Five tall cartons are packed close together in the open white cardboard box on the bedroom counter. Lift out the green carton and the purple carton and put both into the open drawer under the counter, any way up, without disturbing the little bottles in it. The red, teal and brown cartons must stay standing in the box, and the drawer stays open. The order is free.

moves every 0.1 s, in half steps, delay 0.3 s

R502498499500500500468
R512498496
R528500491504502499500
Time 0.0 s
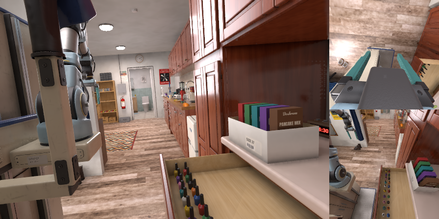C507 R387521522500600500600500507080e411427441

R553500484507506499500
R577500478510508500500
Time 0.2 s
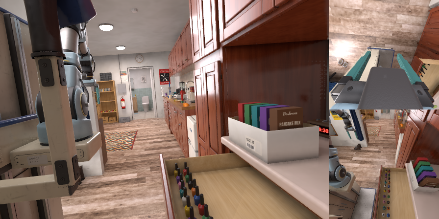C507 R388521522500600499600500507075e411427441

R594502474512508499500
R602502471513510497500
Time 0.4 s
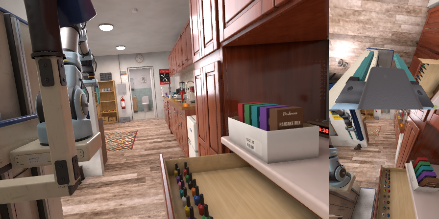C507 R392521521501600501600499506057e412426440

R607502467513512497500
R607502465513512497500
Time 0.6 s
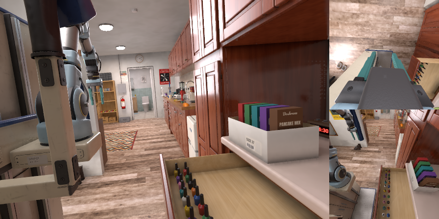C507 R401522519501600505600499503048e415423435

R608502463513512495500
R606502463513514495500
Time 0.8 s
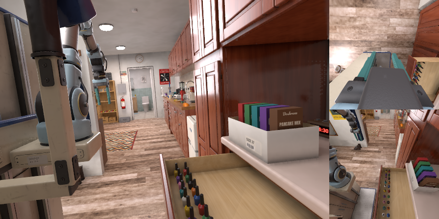C507 R412522516502599510600498499048e418420430

R604502461513516495500
R606504460513516495500
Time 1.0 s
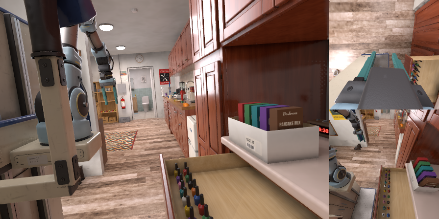C507 R424522512503599515600497494048e421418424

R606502457511516494500
R604502457511518494500
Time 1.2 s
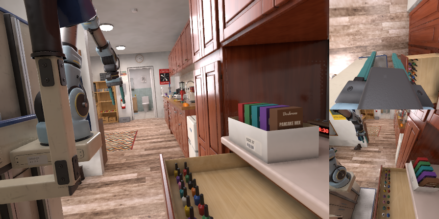C507 R435523508506598520599496489048e423416419

R605502456512518493500
R604502454512520493500
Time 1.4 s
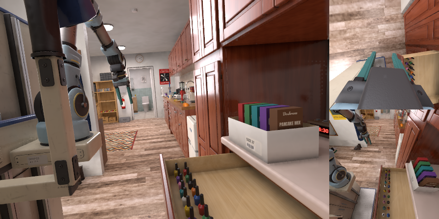C507 R447523504509597525598495482048e425415414

R603502453512520493500
R603502453513520490500
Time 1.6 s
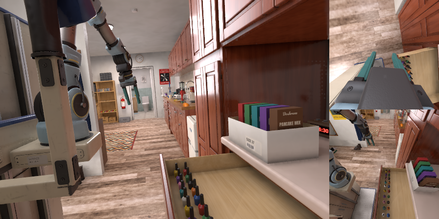C507 R458524499513595528597494475048e426414411

R603502450511522491500
R603502447511524491500
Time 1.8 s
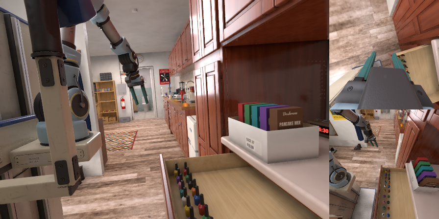C507 R469524494517593531594493468048e428413408

R602500445513526490500
R601500444513526490500
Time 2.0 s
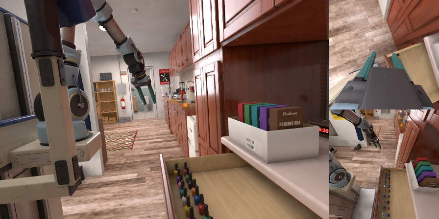C507 R480525489523591534592492461048e429413406

R601502441510526490500
R600502439510526490500
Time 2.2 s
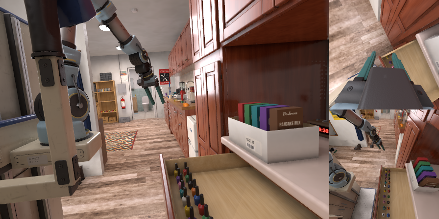C507 R492525484529589536587491452048e430413405

R599502438510528490500
R599502435511530489500
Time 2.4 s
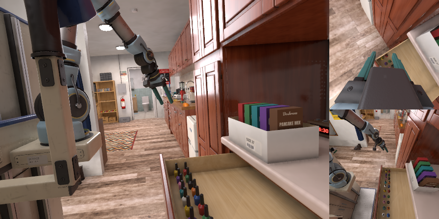C507 R503525478535586536582491443048e432413404

R596502435511530489500
R595502430511530489500
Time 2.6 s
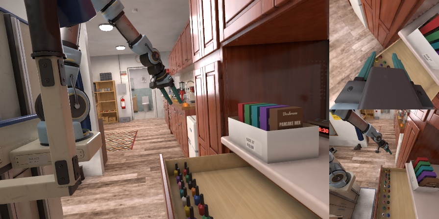C507 R513525471542584536575490435048e434413404

R595500430511532489500
R594502429511534489500
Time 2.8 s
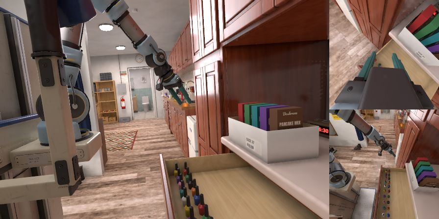C507 R524526464549580534567490426048e437414405

R591500428511534489500
R590500427509534488500
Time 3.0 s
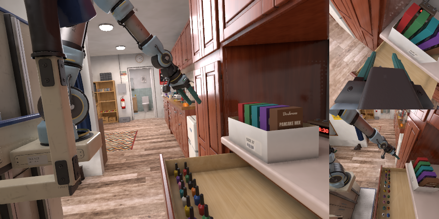C507 R534526457556577531558491419048e441414405

R586500428509534488500
R583500427510534487500
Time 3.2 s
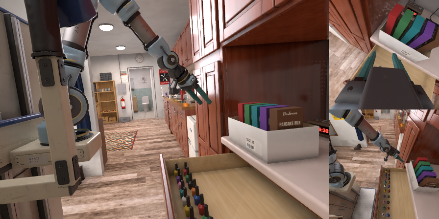C507 R545526450563573527547493412048e446416406

R584500432509532488500
R588500441508528491500
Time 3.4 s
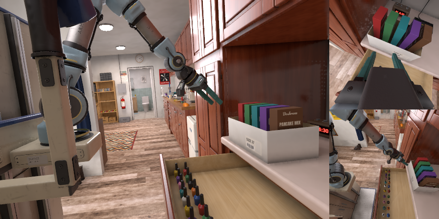C507 R555526442569570521535494406048e450417407

R585500459507522492500
R574500475503514495500
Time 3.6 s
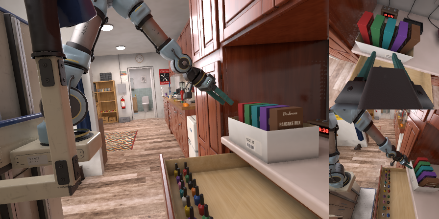C507 R564526434574566515523497403048e455419409

R557500491500506497500
R540498496
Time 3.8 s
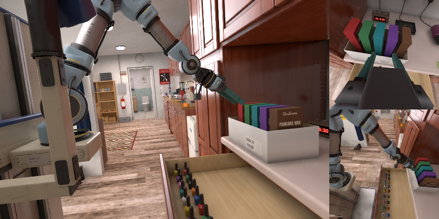C507 R573527428577563509513499401048e460422411

R524498501502500499500
R514498502
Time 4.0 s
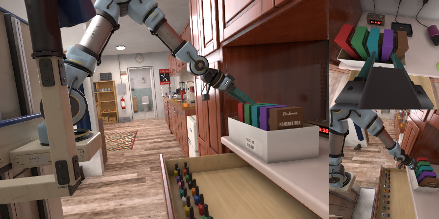C507 R581527427578562507509500400048e465425413

R507498499
hold
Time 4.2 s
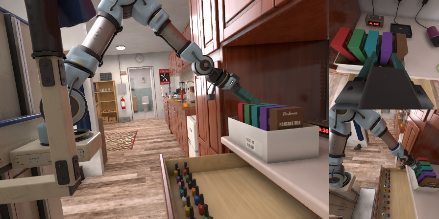C507 R585527427578562506508500400048e468427414

hold
hold
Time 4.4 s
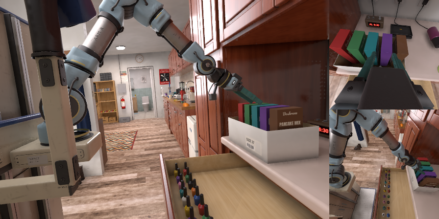C507 R586527427578562507508500400048e470427414

hold
hold
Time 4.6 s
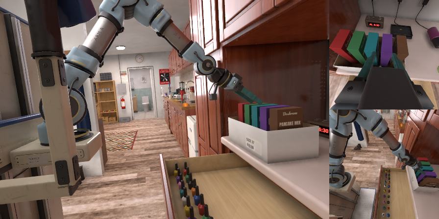C507 R586527427578562507508500400048e470428414

R497496500
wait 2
R500502497
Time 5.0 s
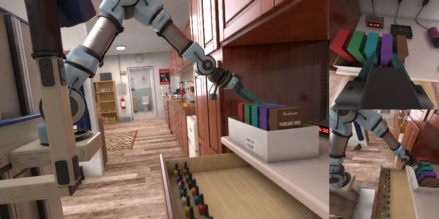C507 R586527427578562507508500400048e470428414

R505510493500502500500
R511518489500504500500
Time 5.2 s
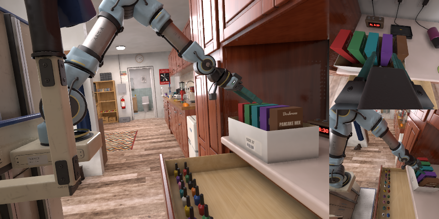C507 R586526427579562507508500400048e470427414

R520524490
R528528493
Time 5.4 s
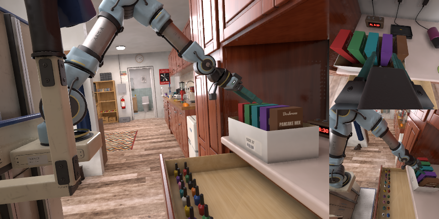C507 R586527427578562507508500400048e470427414

R532528498
R528522501
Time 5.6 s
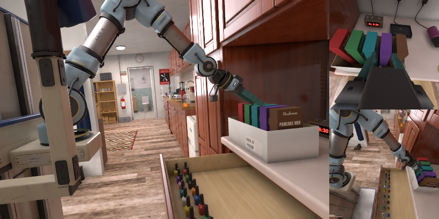C507 R587529426578562506507500400048e472429414

R521516501
R516512500
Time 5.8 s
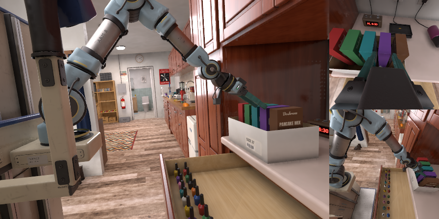C507 R591532425579562505507500400048e475431414

R509506498
R504502499
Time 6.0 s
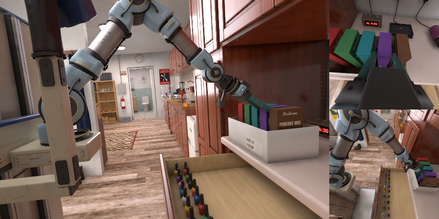C507 R594535425579562505507500400048e479434415

R502500499
hold
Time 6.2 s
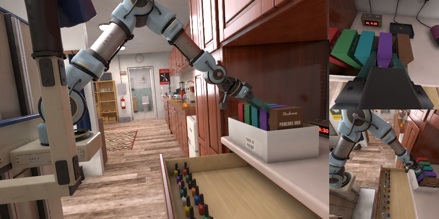C507 R596536426579562505507500400048e481435415

hold
hold
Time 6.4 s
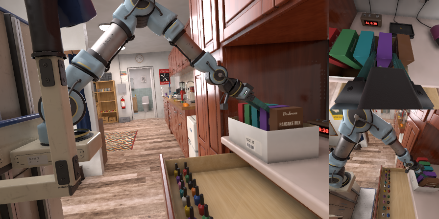C507 R596537425579562505507500400048e481436415

R500498500500500500497
hold
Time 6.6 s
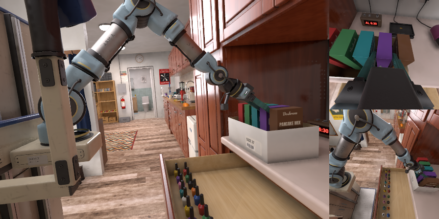C507 R597537425579562505507500400048e481436415

R498498501500500500497
hold
R499498498500500500497
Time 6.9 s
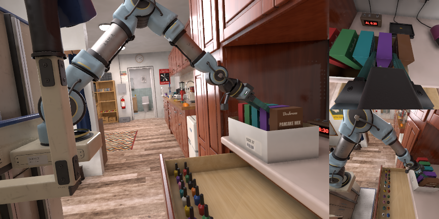C507 R597537425579562505507500400045e481436415

hold
hold
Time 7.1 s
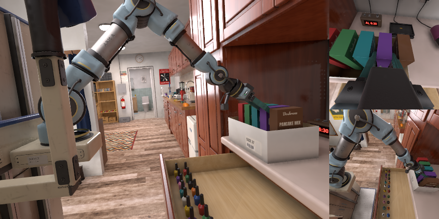C507 R597537425579562505507500400042e481436415

hold
R497488500
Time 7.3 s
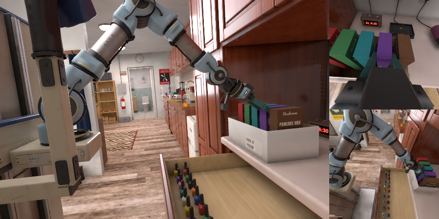C507 R597537425579562505507500400042e481436415

R496472501
R494448499
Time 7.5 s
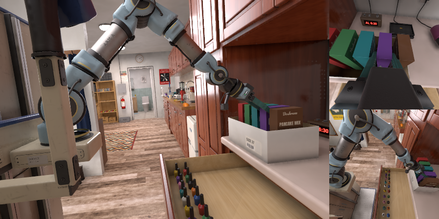C507 R597537425579562505507500400041e481436415

R492426499
R489410499
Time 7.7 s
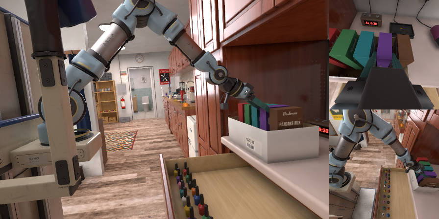C507 R596536425578562505507500400041e481436415

R489404499
R489410499
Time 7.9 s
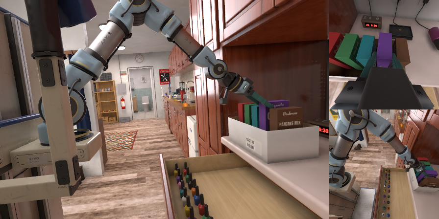C507 R596530425578562505507500400041e478433415

R490424500
R493442498
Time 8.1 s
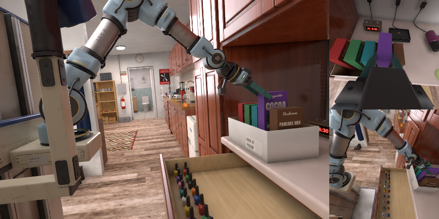C507 R595520425578562505507500400041e473430414

R496458498
R497476500
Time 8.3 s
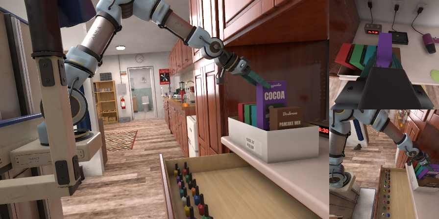C507 R593511425578562505507500400041e467426414

R498488501
hold
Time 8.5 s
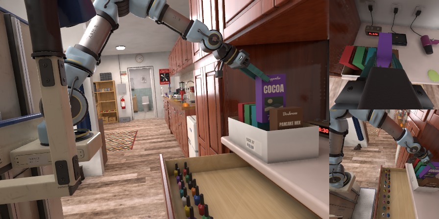C507 R593505425578562505507500400041e464425415

hold
R499498498
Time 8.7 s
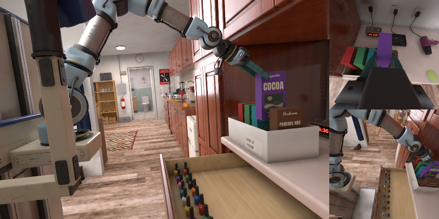C507 R593503425578562505507500400041e463424415

hold
R496498498
R480498498
R460496498
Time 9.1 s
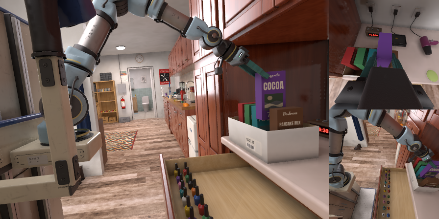C507 R593503425578562505507500400041e462424415

R434496496
R412496495
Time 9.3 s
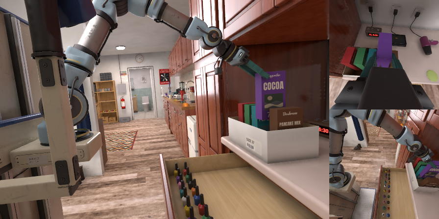C507 R593504425578562505507500400041e462424415

R408498493
R414498494
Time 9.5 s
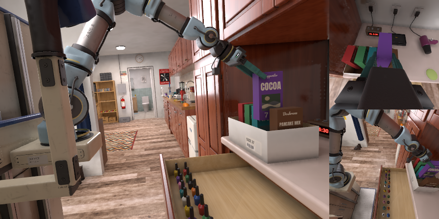C507 R589504425578562505507500400041e459422414

R421502493
R422508498
